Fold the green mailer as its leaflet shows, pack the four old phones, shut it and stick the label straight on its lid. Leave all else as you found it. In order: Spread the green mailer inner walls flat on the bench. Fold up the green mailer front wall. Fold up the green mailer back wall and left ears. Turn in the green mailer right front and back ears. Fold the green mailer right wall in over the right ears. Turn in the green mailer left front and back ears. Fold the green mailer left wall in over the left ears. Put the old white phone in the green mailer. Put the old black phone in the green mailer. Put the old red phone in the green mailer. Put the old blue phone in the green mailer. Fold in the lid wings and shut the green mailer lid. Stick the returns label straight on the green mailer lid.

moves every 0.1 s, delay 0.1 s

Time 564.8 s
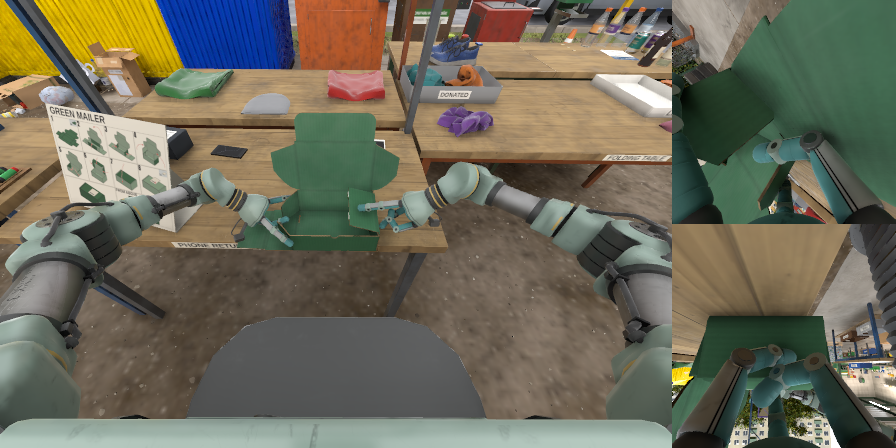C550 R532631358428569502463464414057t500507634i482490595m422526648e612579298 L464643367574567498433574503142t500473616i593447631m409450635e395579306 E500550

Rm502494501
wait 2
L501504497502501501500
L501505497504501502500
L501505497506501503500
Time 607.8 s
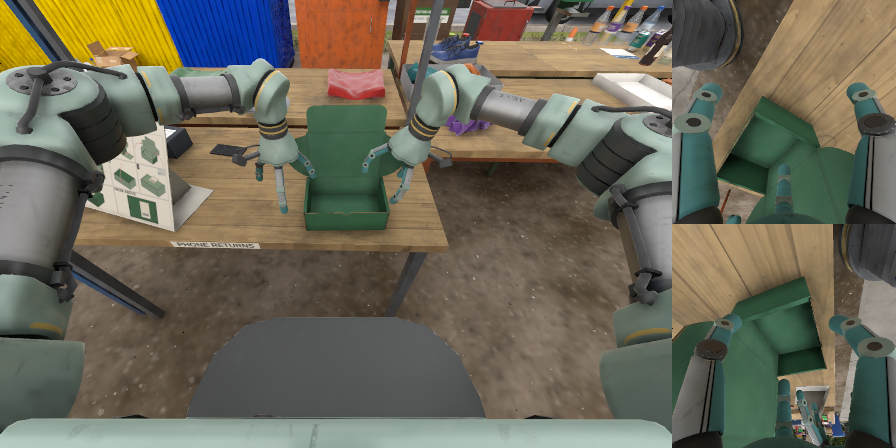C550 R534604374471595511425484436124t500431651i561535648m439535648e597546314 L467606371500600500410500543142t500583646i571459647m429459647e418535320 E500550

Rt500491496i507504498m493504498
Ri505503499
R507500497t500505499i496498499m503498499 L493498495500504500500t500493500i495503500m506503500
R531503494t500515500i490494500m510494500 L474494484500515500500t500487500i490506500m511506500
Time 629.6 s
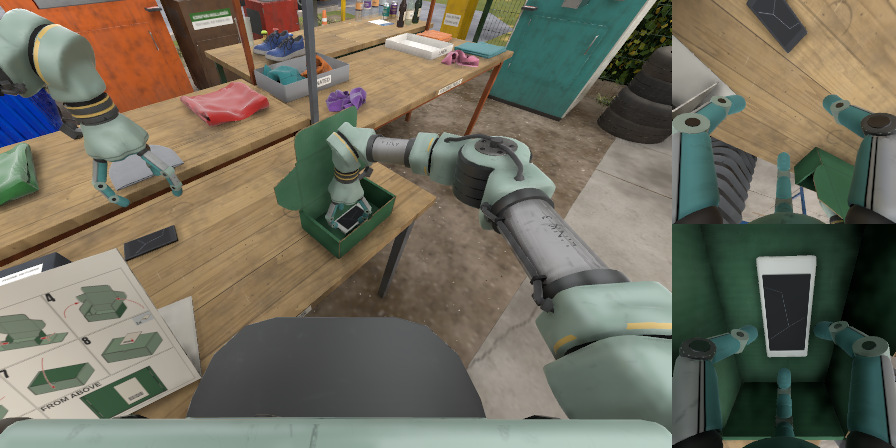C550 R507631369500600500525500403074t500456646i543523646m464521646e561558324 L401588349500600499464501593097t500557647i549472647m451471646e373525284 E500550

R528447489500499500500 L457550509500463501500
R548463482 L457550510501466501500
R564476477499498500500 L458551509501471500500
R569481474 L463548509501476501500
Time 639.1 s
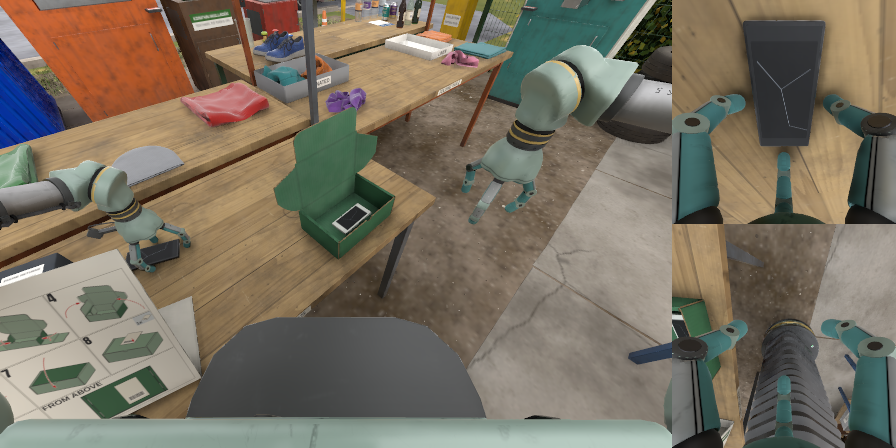C550 R580594342500600500533500406093t500446646i548527646m453527646e625533288 L381640345500600500423500563098t500557647i550472646m452472646e367552282 E500550

hold
hold
Li500499501
Lt500495500i495501501m504502501
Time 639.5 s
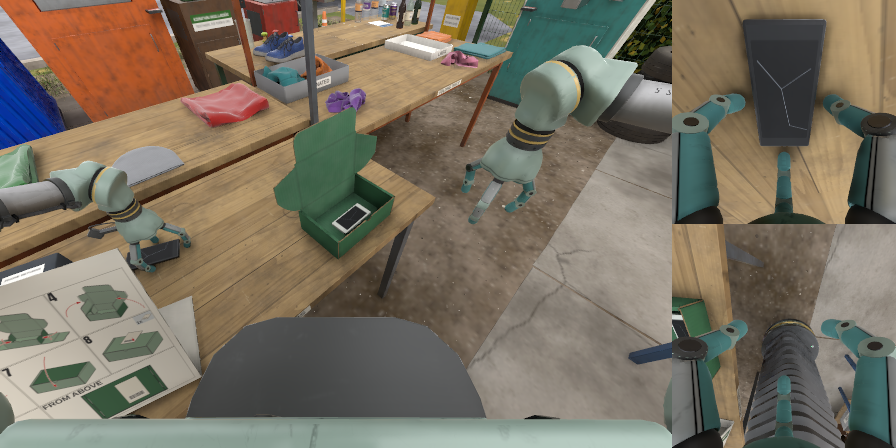C550 R580594343500600500533500406093t500446646i548527646m453527646e625533288 L381640345500600500423500563097t500557647i550472646m452472646e367552282 E500550

Lt500487500i489506500m511506500
hold
Lt500491500i489505500m511506500
Lt500490499i489506500m510506500
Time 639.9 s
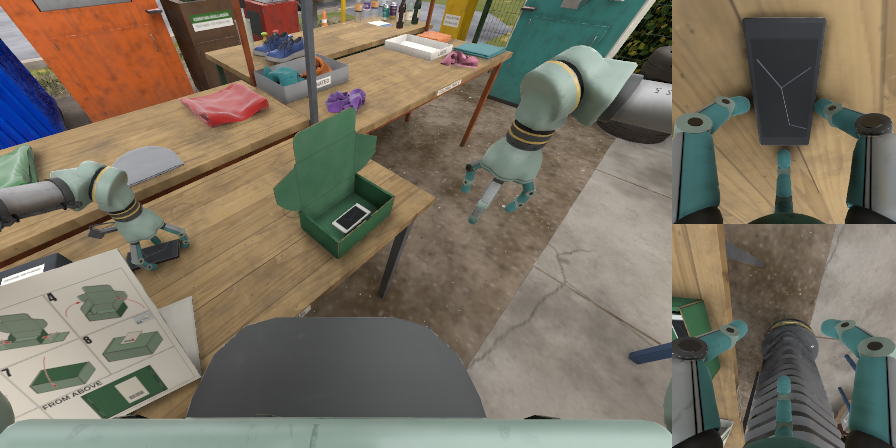C550 R580594343500600500533500406093t500446646i548527646m453527646e625533288 L381640345500600500423500563081t500547647i544475646m458475646e367552283 E500550

Lt500495500i489505501m509506501
Lt500497499i494503500m505503500
Lt500487497i481510496m515508496
Lt500477493i470517490m526514491
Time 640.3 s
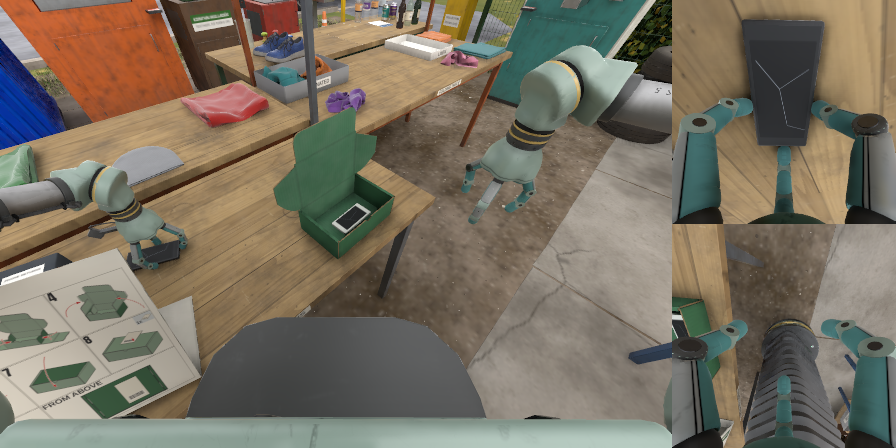C550 R580594343500600500533500406093t500446646i548527646m453527646e625533288 L381640345500600500423500563072t500542646i541476646m464479646e367552283 E500550

Lt500474492i466520488m528516489
Li468521489m526515491
Lt500476493
Li469521489
hold
hold
Li470522489m525513491
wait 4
Li470523489
L499499499
L499496499
L499491499i470524489m526513491
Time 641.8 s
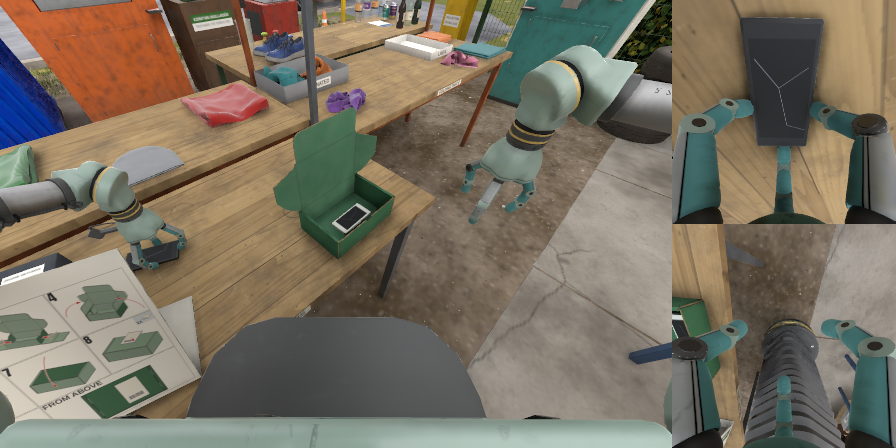C550 R580594343500600500533500406093t500446646i548527646m453527646e625533288 L381640345500600500422500563068t500541646i540477646m466480645e367552283 E500550

L499485499
L501474498
L506466498i468523488m523514492
L528466498500499500500m517514493
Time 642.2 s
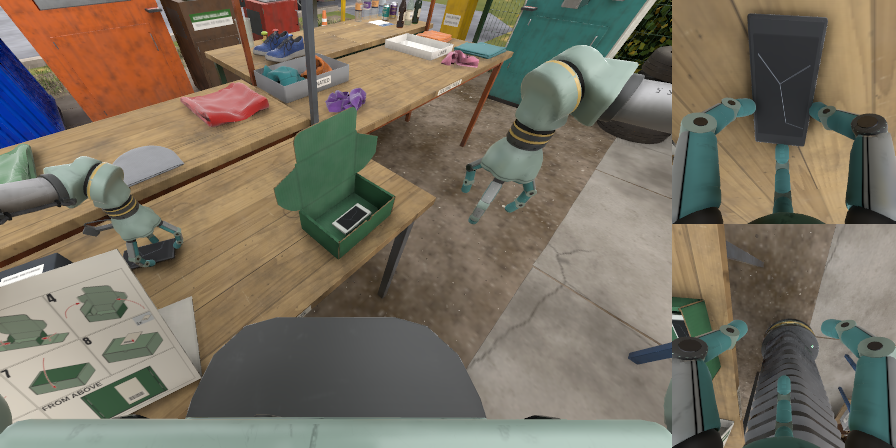C550 R580594342500600500533500406093t500446646i548527646m453527646e625533288 L381637345500600500422500563063t500540646i539479646m472480645e366550281 E500550

L551472499500498500500t500476492i471522487m512514494
L570481497500496500500i472523487m510513495
L576486496500496500500t501475492i473524487m509513496e518491527
L578489493500495500500e522492531
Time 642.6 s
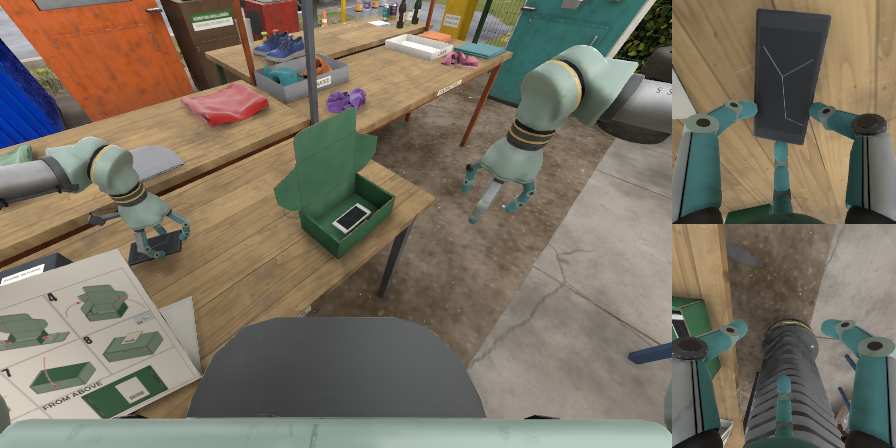C550 R580594342500600500533500406093t500446646i548527646m453527646e625533288 L395627345500600500421500561060t500540646i537478646m476482644e368546283 E500550

L578490492500495500500i473525487m508512496e527494536
L578490490499495500500t501476492m507512496e530496537
L578489490499495500500t501477493i474526487e536496540
L577489489500495500500t501477493m506511497e540497540
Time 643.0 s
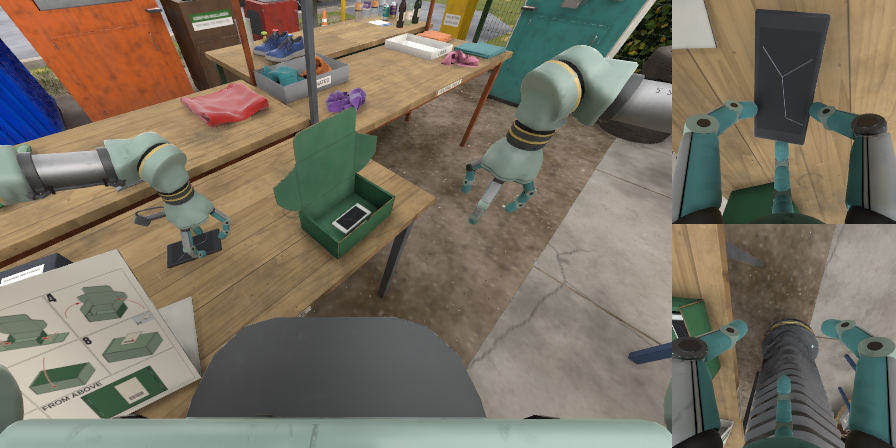C550 R580594342500600500533500406093t500446646i548527646m453527646e625533288 L423624342499600500418499557060t500540646i536478647m475482644e376544294 E500550

L577487490500494499500t501475492i475526486e543497539
L576486491500493499500e547496538
L576485493500493499500t501476493i475527486m505510497
L576484497500493500500
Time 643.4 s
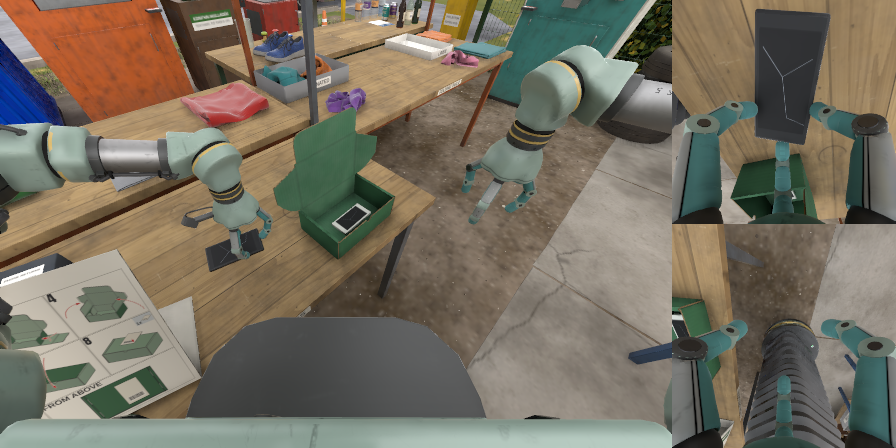C550 R580594342500600500533500406093t500446646i548527646m453527646e625533288 L450620339499600500414500551060t500541646i536479646m475483644e390542307 E500550

L575483503500492500500t501476493i475528486m504510498
L573483513500491500500
L569485524500491500500
L564488536500491499500t501476493i475529485m504509498
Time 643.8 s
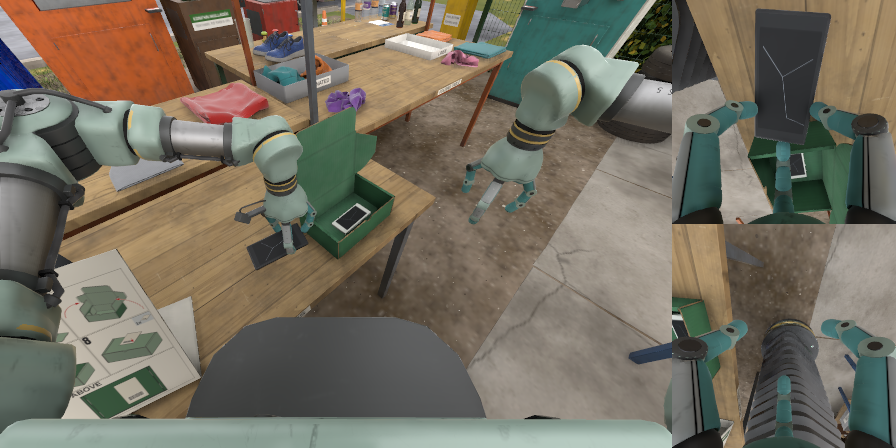C550 R580594342500600500533500406093t500446646i548527646m453527646e625533288 L477614339499600500409499542060t500541646i536479647m474484645e412540319 E500550

L558492545500492499500
L551496552501493499500
L544499554501494500500t501476493i474528485m503508498
L534502549501495500500
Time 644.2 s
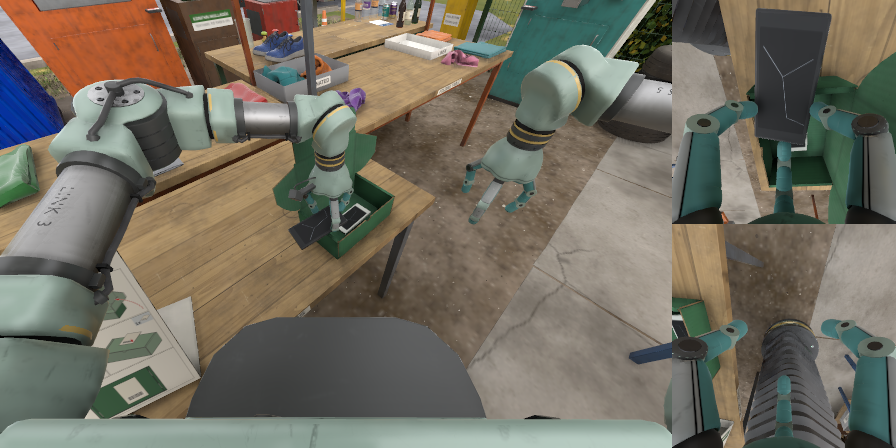C550 R580594342500600500533500406093t500446646i548527646m453527646e625533288 L499611354500600499405500532060t500541646i536479646m473485645e436540325 E500550

L525503540
L518504534501498500500
L516505531
L512504523501499500500
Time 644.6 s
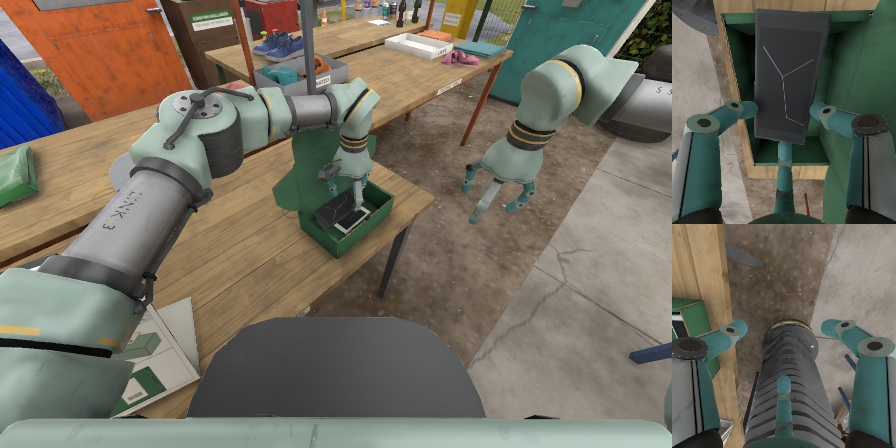C550 R580594342500600500533500406093t500446646i548527646m453527646e624533287 L511613371499600499404500527060t500541646i536479646m472486645e462546324 E500550

L506501512
hold
hold
Lt501476492i474529484m504506498
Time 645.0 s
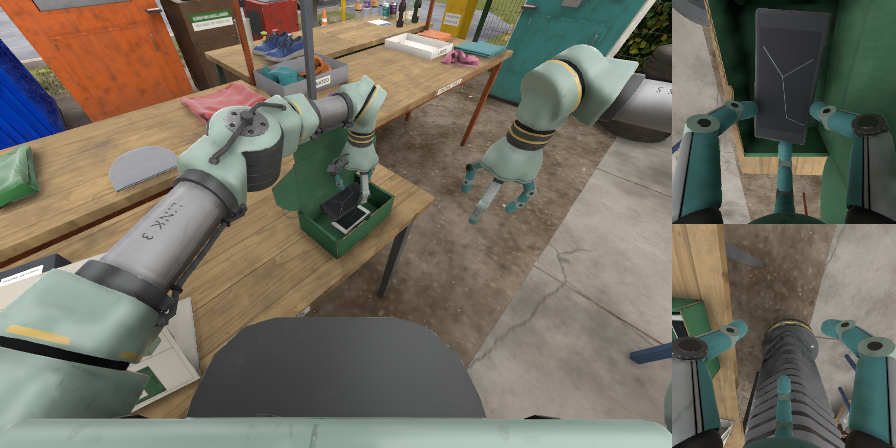C550 R580594342500600500533500406093t500446646i548527646m453527646e624533287 L514614376499600499404500527060t500541646i536479646m472486645e468548322 E500550

hold
hold
hold
L497498496
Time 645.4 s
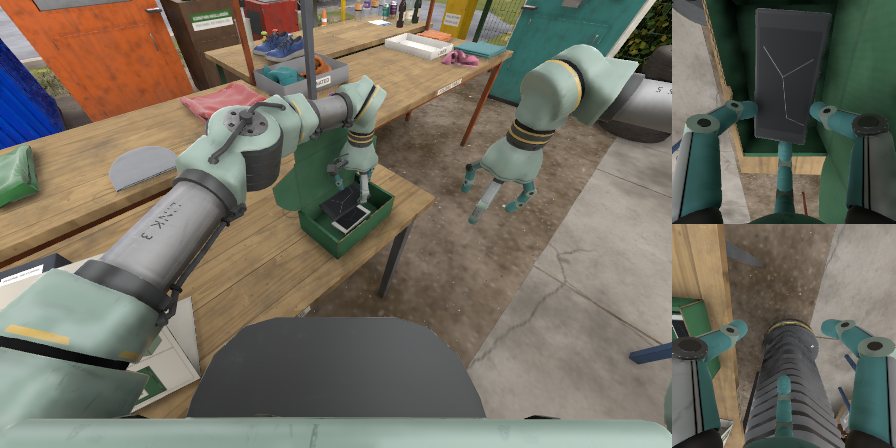C550 R580594342500600500534500406093t500446646i548527646m453527646e624533288 L514614377499600500404500527060t500541646i536479646m472486645e468548323 E500550

hold
L496498496
hold
hold
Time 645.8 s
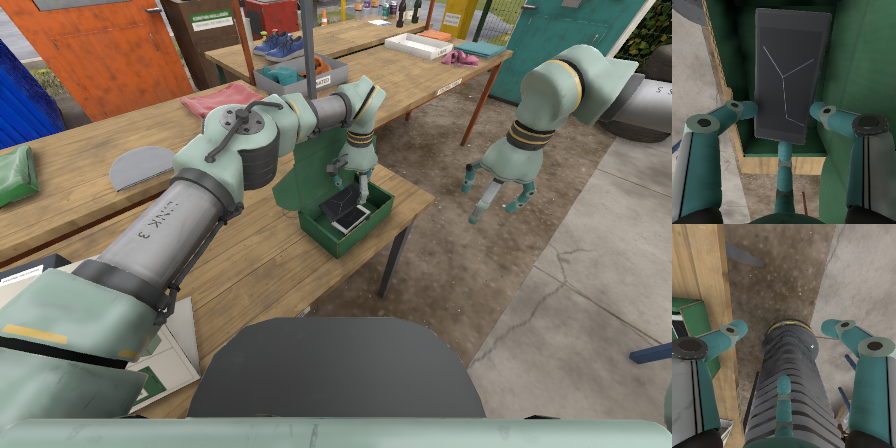C550 R580594342500600500533500406093t500446646i548527646m453527646e624533287 L513614376499600500404499527060t500541646i536479646m472486645e467547323 E500550

hold
L499513497
L499527497
L498539497
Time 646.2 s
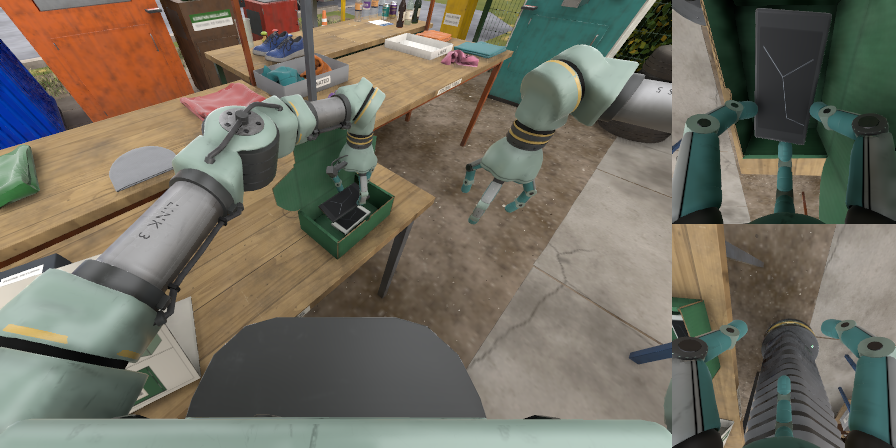C550 R580594342500600500533500406093t500446646i548527646m453527646e624533288 L513617376499600500404500527060t500541646i536479646m472486645e467548323 E500550

L498540498
L498537498t501476493m504505499
L498531497
L498523497
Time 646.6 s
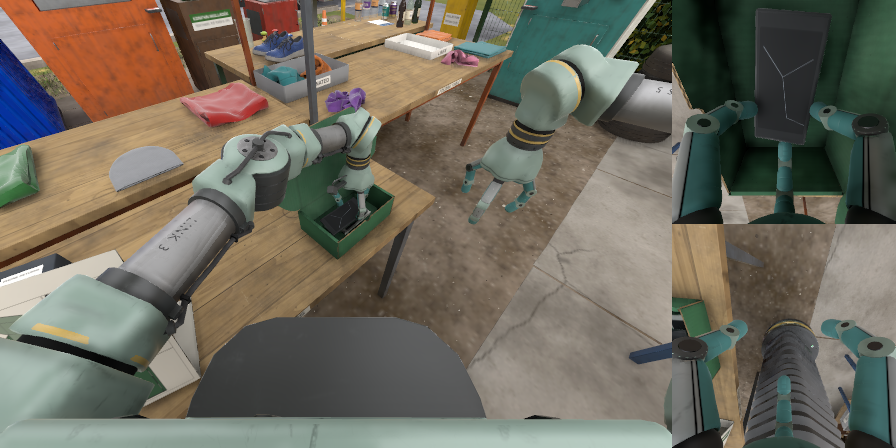C550 R580594342500600500533500406093t500446646i548527646m453527646e624533287 L513631376500600500404500527061t500541646i536479646m472485645e469557322 E500550

L498515497
L498508497t501476493i475528485m505505498
Lt501476493i477527487m504503499
hold
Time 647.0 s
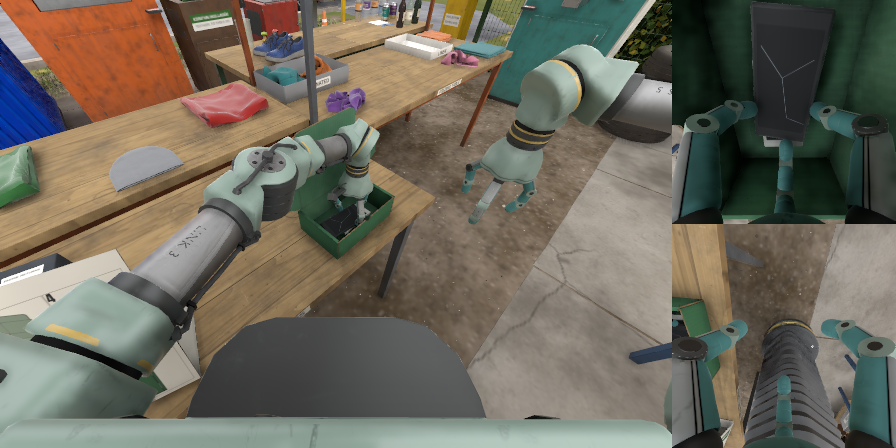C550 R580594342500600500533500406093t500446646i548527646m453527646e624533288 L513636377500600499404500527060t500541646i536479646m472487645e472562322 E500550

hold
hold
Rt500505500i496498500m504498500 Lt501481495i479518491m503502499
Rt500512500i489494500m511494500 L499500497t500494499i494507498m501501500
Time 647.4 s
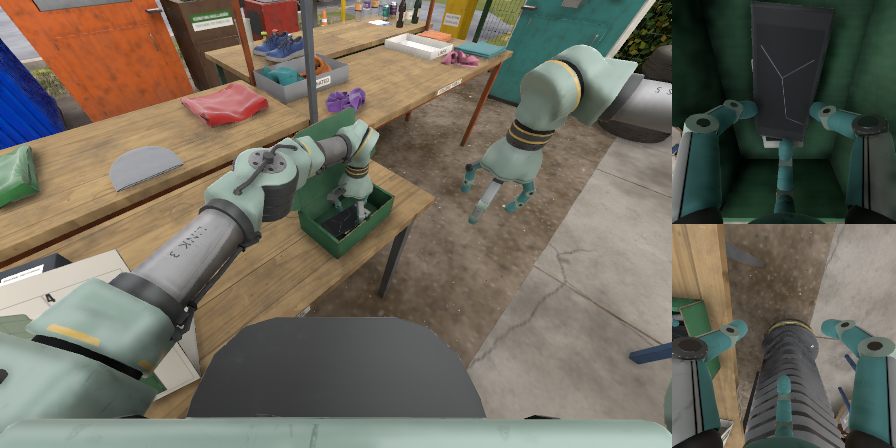C550 R580594342500600500533500406093t500446646i548527646m453527646e624533288 L513636376500600499404500527060t500541646i537479646m472487645e472562321 E500550

Rt500512500i489494500m511494500 Lt500501500i501500500m499500500
Rt500511500i489494500m510494500 L499495497t500502500i502499500m498499500
Rt500503500i495497500m505497500 L499475497t500503500i503499500m497498500
Rt500512498i485492497m515491497 L498453496t500504500i504498500m496498500
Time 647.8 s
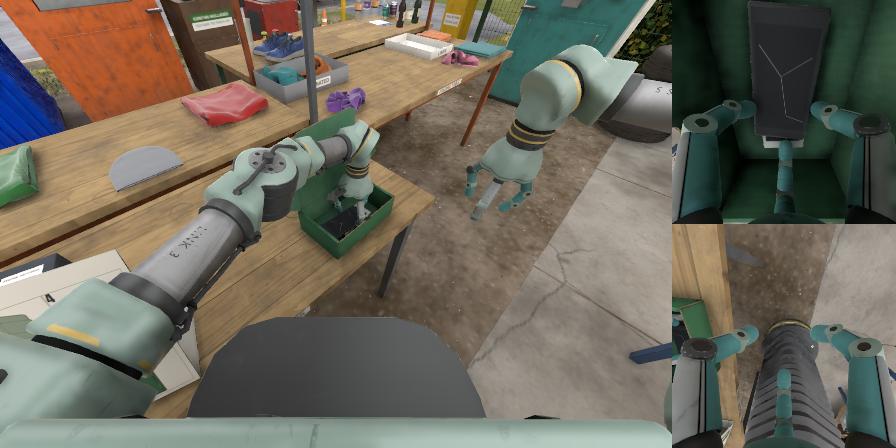C550 R580594342500600500533500406065t500460647i535520646m465521646e624533288 L514636376499600499404500527064t500543646i538478646m471486645e472562321 E500550

Rt500503500i497498500m503498500 L494439489t500512500i510494500m484490501
Rt500512497i487492496m513493496 L488443479t500512500i511494500m482488501
Rt500496501i505503502m495503502 L480460467t500509501i507496501m485489501
L474478459i503498500
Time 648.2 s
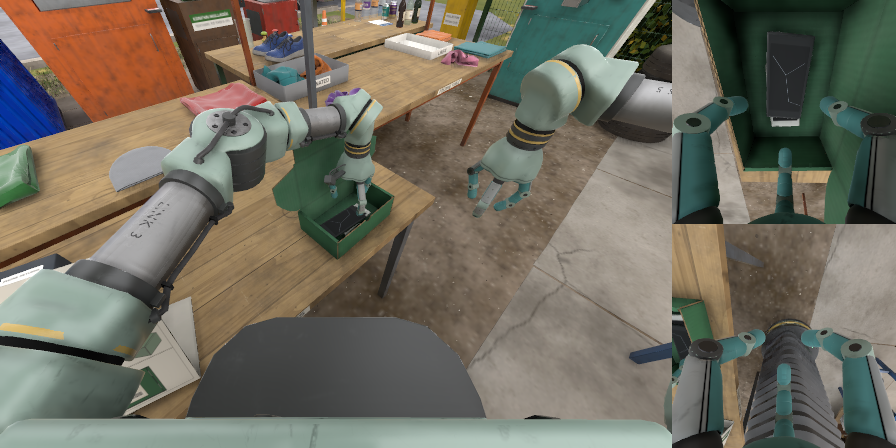C550 R580594342500600500533500406043t500469645i525514644m475514644e624533288 L511617372499600500404499527091t500555646i548472646m455476646e462549324 E500550

L468491453
Ri503502500 L460495449
L452497448
L444497450
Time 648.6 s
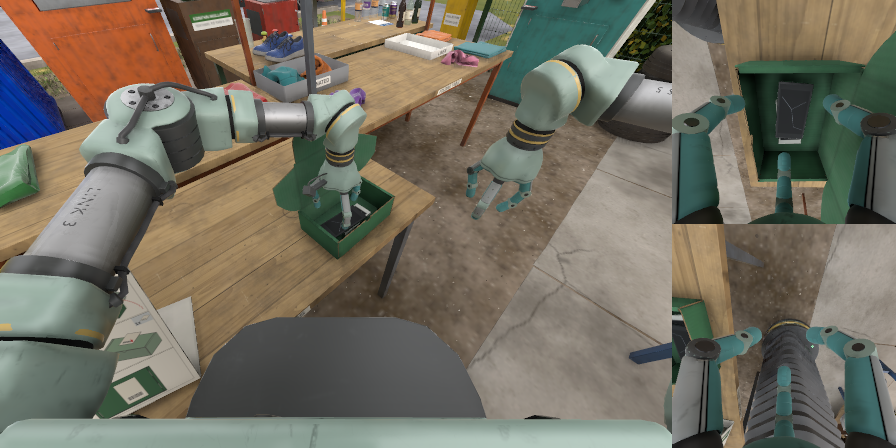C550 R580594342500600500533500406059t500462647i532519647m468519647e625533288 L500613356499600501404499527098t500557647i549471646m451472647e441542325 E500550

L438497454
L434497460
L431497466
L428497473
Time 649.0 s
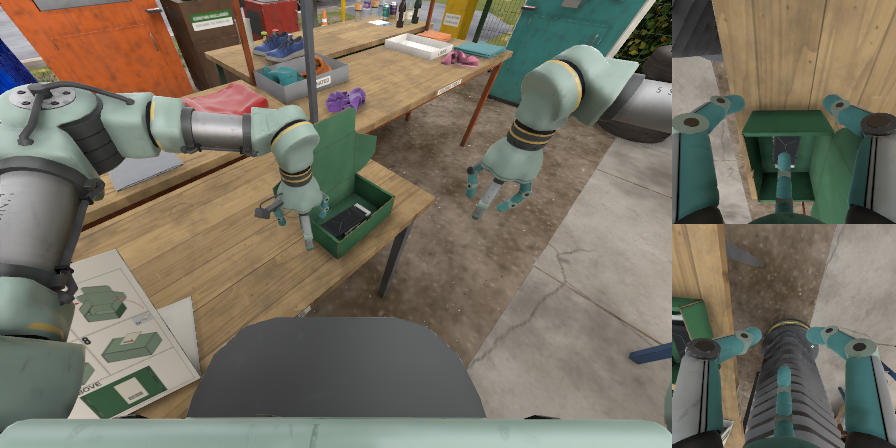C550 R580594342500600500533500406059t500462647i533519646m468519647e625533288 L478613341500600501404500527098t500557647i549471646m451472647e416539320 E500550

L426496479
L425496485
L425495490
L424496493
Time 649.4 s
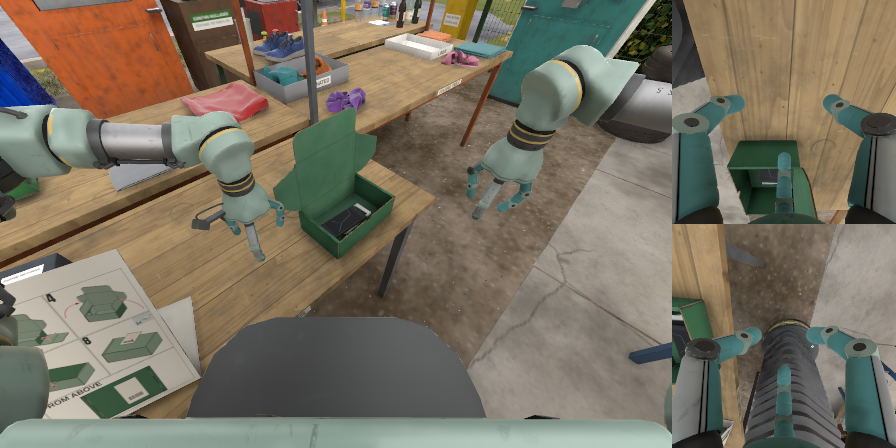C550 R580594342500600500533500406059t500462647i533519646m468519647e625533288 L452611335500600500404500527098t500557647i549471646m451472647e392538308 E500550

L424495497
L424496499e461497454
L425495501
L425496502
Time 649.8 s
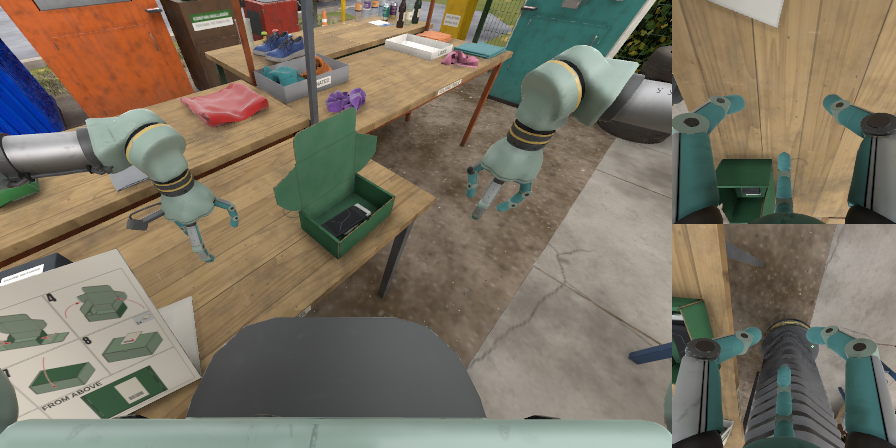C550 R580594342500600500533500406059t500462647i533519646m468519647e625533288 L425610334500600500404500527098t500557647i549471646m451472647e374538291 E500550

L425495503
L425496503
L425496503
L425497501
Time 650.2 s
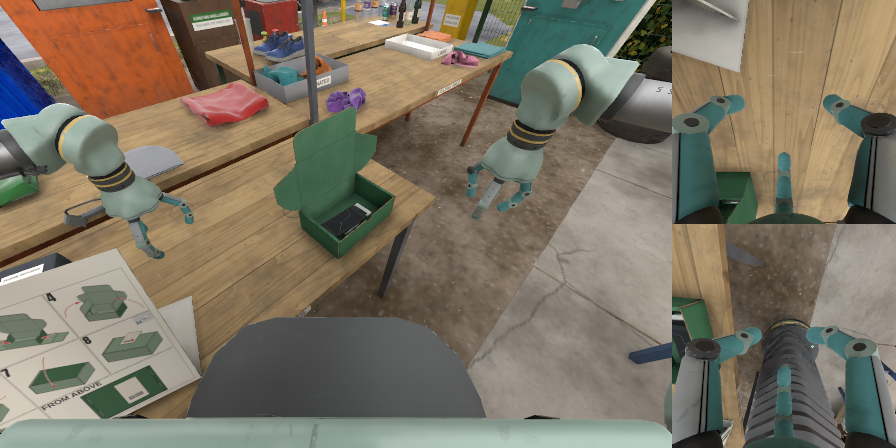C550 R580594342500600500533500406059t500462647i533519646m468519647e625533288 L398609336500600500404500527098t500557647i549471646m451472647e365539276 E500550

L425497500
L425498498
L425498495e495501487
L426499490
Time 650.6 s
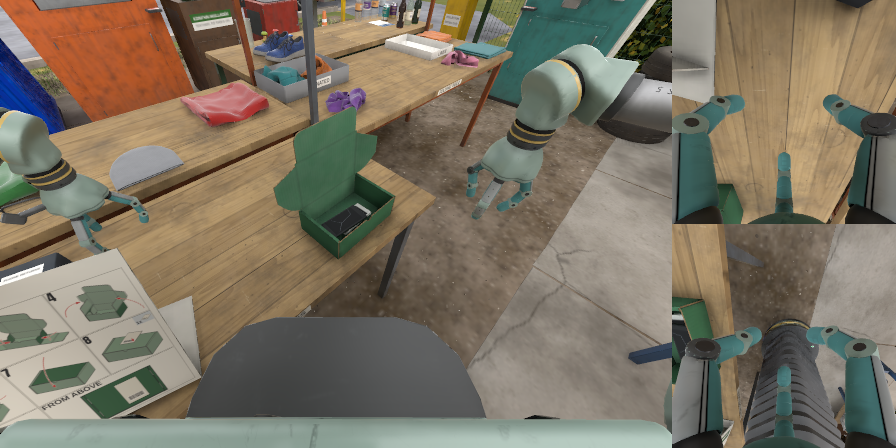C550 R580594342500600500533500406059t500462647i533519646m468519647e625533288 L368609336500600500404500527098t500557647i549471646m451472647e360542266 E500550

L434499488
L458500490
hold
L498498498
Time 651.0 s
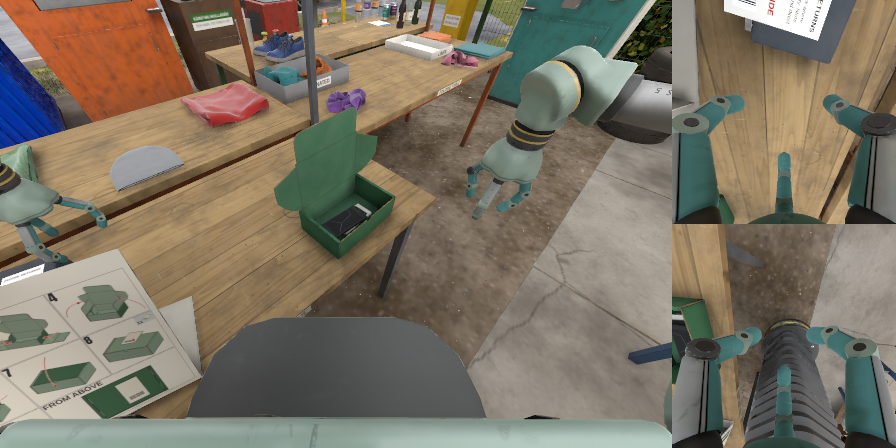C550 R580594342500600500533500406059t500462647i533519646m468519647e626533288 L351609333500600500404500527098t500557647i549471646m451472647e359543263 E500550

hold
hold
hold
L501498499
L502498500
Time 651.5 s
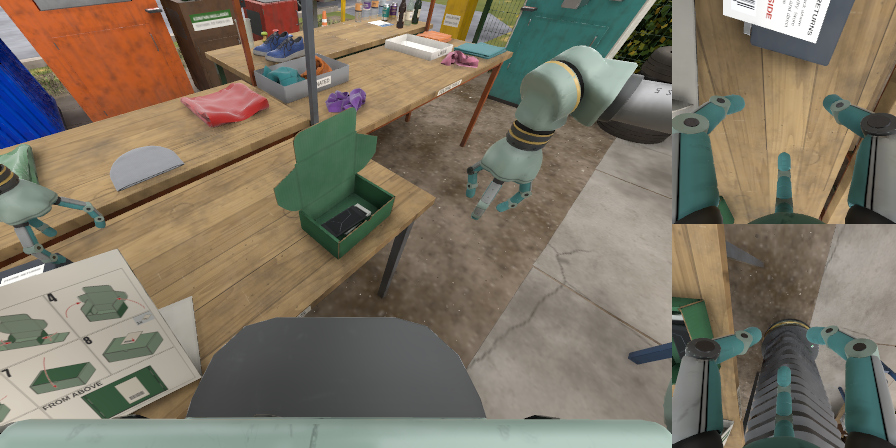C550 R580594342500600500533500406059t500462647i533519646m468519647e625533288 L350609333500600500404500527098t500557647i549471646m451472647e359543263 E500550

L503498501
hold
hold
hold
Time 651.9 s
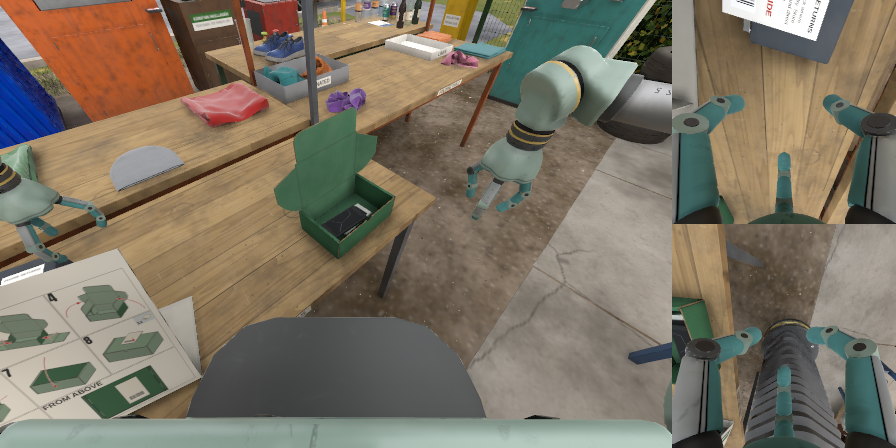C550 R580594342500600500533500406059t500462647i533519646m468519647e625533288 L351609333499600500404500527098t500557647i549471646m451472647e359543263 E500550

hold
B499501500
B494505500
L501498498 B485512499
B475520499
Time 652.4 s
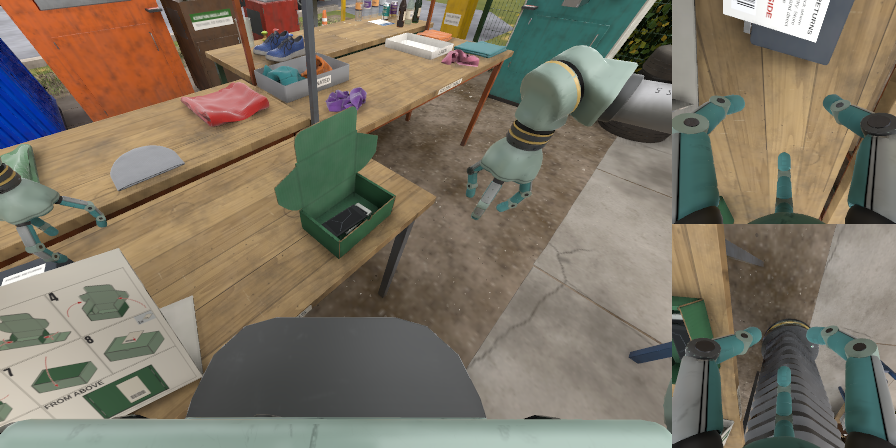C550 R580594342500600499533499406059t500462647i533519646m468519647e625533288 L350609333499600499404499527098t500557647i549471646m451472647e358543263 E500550

B467527499
B460533499
B454538498
B450541498
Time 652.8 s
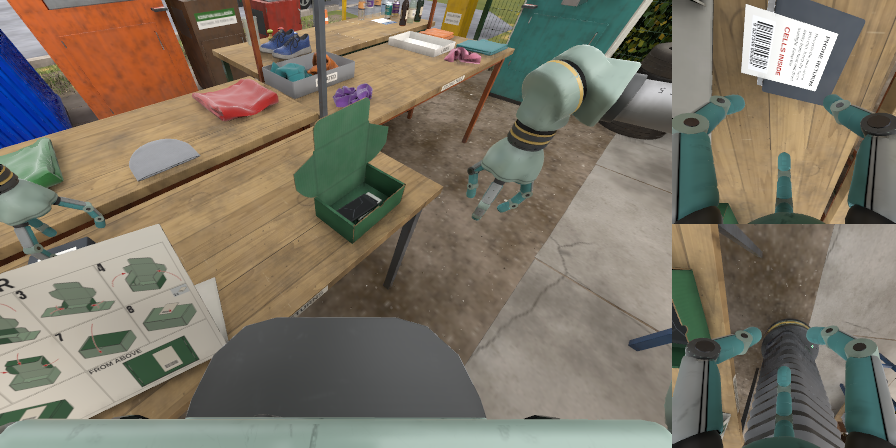C550 R580594342500600500533500406059t500462647i533519646m468519647e627533290 L351609332499600500404499527098t500557647i549471646m451472647e360543264 E500550

B448542497
B447543498
B447543498
B450541498
